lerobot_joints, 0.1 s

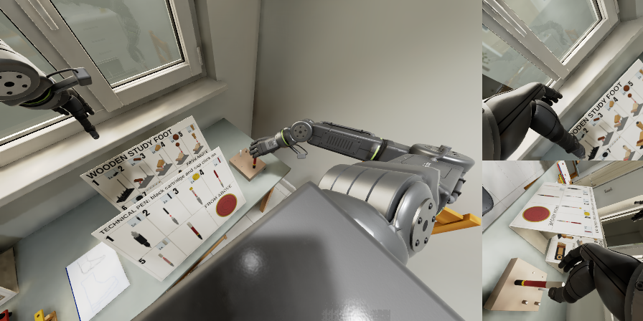R joints -41 66 21 121 90 -41 -79, 386 -341 186, 45 -9 -89, 25 97 3, 38, tips 13 14 105, 18 63 105, 3 65 105, -11 64 102, -23 66 92. L joints 123 29 -113 101 81 -67 74, 563 75 442, 0 0 -100, -100 0 0, 81, tips 13 10 103, 18 -89 104, 3 -90 105, -11 -90 102, -24 -88 86. Torso joints 792. Base. Head -36 55. Camera 111 -44 710, 46 -33 -82, -59 -81 0
{"right_j1.pos": -41.1, "right_j2.pos": 65.6, "right_j3.pos": 21.0, "right_j4.pos": 120.8, "right_j5.pos": 90.1, "right_j6.pos": -40.8, "right_j7.pos": -78.9, "right_grip.pos": 47, "right_thumb_x.pos": 12.6, "right_thumb_y.pos": 13.9, "right_thumb_z.pos": 104.6, "right_index_x.pos": 17.8, "right_index_y.pos": 63.4, "right_index_z.pos": 105.3, "right_middle_x.pos": 3.4, "right_middle_y.pos": 64.7, "right_middle_z.pos": 105.4, "right_ring_x.pos": -10.6, "right_ring_y.pos": 64.2, "right_ring_z.pos": 102.3, "right_little_x.pos": -22.9, "right_little_y.pos": 66.2, "right_little_z.pos": 91.9, "left_j1.pos": 123.0, "left_j2.pos": 29.1, "left_j3.pos": -112.7, "left_j4.pos": 100.7, "left_j5.pos": 81.4, "left_j6.pos": -66.6, "left_j7.pos": 74.1, "left_grip.pos": 100, "left_thumb_x.pos": 12.6, "left_thumb_y.pos": 10.3, "left_thumb_z.pos": 103.3, "left_index_x.pos": 17.7, "left_index_y.pos": -89.1, "left_index_z.pos": 104.2, "left_middle_x.pos": 3.3, "left_middle_y.pos": -89.6, "left_middle_z.pos": 105.2, "left_ring_x.pos": -10.5, "left_ring_y.pos": -90.1, "left_ring_z.pos": 102.1, "left_little_x.pos": -23.7, "left_little_y.pos": -87.9, "left_little_z.pos": 85.7, "t1.pos": 791.6, "forward.pos": 0.0, "left.pos": 0.0, "turn_left.pos": 0.0, "pan.pos": -36.1, "tilt.pos": 55.3}

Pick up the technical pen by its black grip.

{"right_j1.pos": -42.8, "right_j2.pos": 61.4, "right_j3.pos": 19.8, "right_j4.pos": 120.9, "right_j5.pos": 89.1, "right_j6.pos": -37.8, "right_j7.pos": -90.1, "right_grip.pos": 44, "right_thumb_x.pos": 12.6, "right_thumb_y.pos": 14.7, "right_thumb_z.pos": 104.6, "right_index_x.pos": 17.8, "right_index_y.pos": 63.1, "right_index_z.pos": 105.3, "right_middle_x.pos": 3.4, "right_middle_y.pos": 63.9, "right_middle_z.pos": 105.4, "right_ring_x.pos": -10.7, "right_ring_y.pos": 63.7, "right_ring_z.pos": 102.2, "right_little_x.pos": -22.8, "right_little_y.pos": 65.8, "right_little_z.pos": 91.9, "left_j1.pos": 122.9, "left_j2.pos": 29.0, "left_j3.pos": -112.8, "left_j4.pos": 100.7, "left_j5.pos": 81.3, "left_j6.pos": -66.5, "left_j7.pos": 74.2, "left_grip.pos": 100, "left_thumb_x.pos": 12.6, "left_thumb_y.pos": 10.3, "left_thumb_z.pos": 103.3, "left_index_x.pos": 17.7, "left_index_y.pos": -89.1, "left_index_z.pos": 104.2, "left_middle_x.pos": 3.3, "left_middle_y.pos": -89.6, "left_middle_z.pos": 105.2, "left_ring_x.pos": -10.5, "left_ring_y.pos": -90.1, "left_ring_z.pos": 102.1, "left_little_x.pos": -23.7, "left_little_y.pos": -87.9, "left_little_z.pos": 85.7, "t1.pos": 792.3, "forward.pos": 0.0, "left.pos": 0.0, "turn_left.pos": 0.0, "pan.pos": -36.1, "tilt.pos": 55.3}
